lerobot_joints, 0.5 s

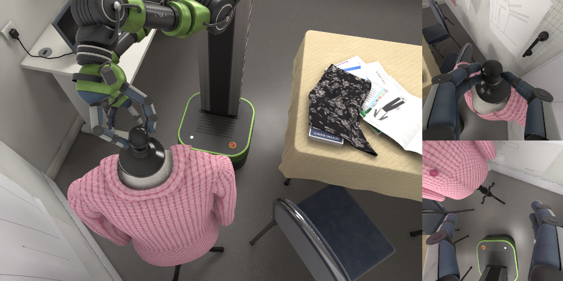R joints 22 -2 87 61 -82 56, 537 -247 945, 50 19 -85, -5 -97 -25, 126, tips 0 -75 146, 12 74 147, -12 74 147. L joints -29 59 66 -30 -73 147, 806 1 1422, 46 60 -66, 79 -61 0, 38, tips 0 28 144, 12 -28 146, -12 -26 146. Torso joints 816. Camera 1063 214 1921, -48 -12 -87, -22 98 -1
{"right_j1.pos": 21.8, "right_j2.pos": -1.6, "right_j3.pos": 87.3, "right_j4.pos": 60.9, "right_j5.pos": -82.4, "right_j6.pos": 56.4, "right_grip.pos": 100, "right_thumb_x.pos": 0.0, "right_thumb_y.pos": -74.8, "right_thumb_z.pos": 145.6, "right_index_x.pos": 11.5, "right_index_y.pos": 73.6, "right_index_z.pos": 146.7, "right_middle_x.pos": -11.5, "right_middle_y.pos": 73.6, "right_middle_z.pos": 146.7, "left_j1.pos": -28.7, "left_j2.pos": 59.5, "left_j3.pos": 66.5, "left_j4.pos": -29.7, "left_j5.pos": -72.9, "left_j6.pos": 147.0, "left_grip.pos": 30, "left_thumb_x.pos": 0.0, "left_thumb_y.pos": 28.0, "left_thumb_z.pos": 144.2, "left_index_x.pos": 11.5, "left_index_y.pos": -28.1, "left_index_z.pos": 146.4, "left_middle_x.pos": -11.5, "left_middle_y.pos": -26.1, "left_middle_z.pos": 145.8, "t1.pos": 815.9}

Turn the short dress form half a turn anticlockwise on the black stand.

{"right_j1.pos": 21.8, "right_j2.pos": -1.5, "right_j3.pos": 87.2, "right_j4.pos": 60.9, "right_j5.pos": -82.4, "right_j6.pos": 56.4, "right_grip.pos": 100, "right_thumb_x.pos": 0.0, "right_thumb_y.pos": -74.8, "right_thumb_z.pos": 145.6, "right_index_x.pos": 11.5, "right_index_y.pos": 73.6, "right_index_z.pos": 146.8, "right_middle_x.pos": -11.5, "right_middle_y.pos": 73.6, "right_middle_z.pos": 146.8, "left_j1.pos": -23.2, "left_j2.pos": 51.7, "left_j3.pos": 83.0, "left_j4.pos": -2.7, "left_j5.pos": -74.9, "left_j6.pos": 121.4, "left_grip.pos": 43, "left_thumb_x.pos": 0.0, "left_thumb_y.pos": 36.1, "left_thumb_z.pos": 144.7, "left_index_x.pos": 11.5, "left_index_y.pos": -35.7, "left_index_z.pos": 146.4, "left_middle_x.pos": -11.5, "left_middle_y.pos": -35.1, "left_middle_z.pos": 146.9, "t1.pos": 815.9}
